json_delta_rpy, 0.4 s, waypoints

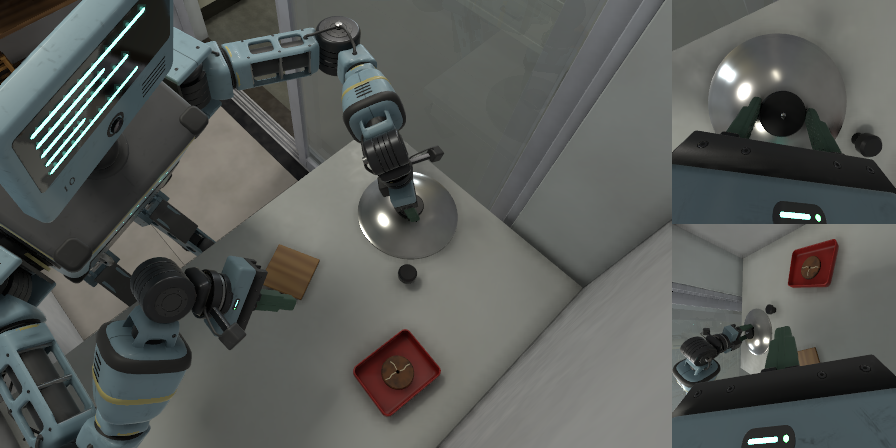R 505 -32 228, 55 48 -68, 3 -83 -56, 0. L 574 341 50, 29 19 -94, 57 -82 1, 63. Base. Camera 706 -201 976, -24 40 -89, 87 50 -1

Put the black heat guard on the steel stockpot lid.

{"right": {"position": {"x": 0.0, "y": 0.0, "z": 0.1}}, "left": {"position": {"x": -0.1, "y": -0.1, "z": 0.0}, "grip": 0.69}, "base": {"forward": -0.2, "left": 0.3, "turn_left": 0.0}}
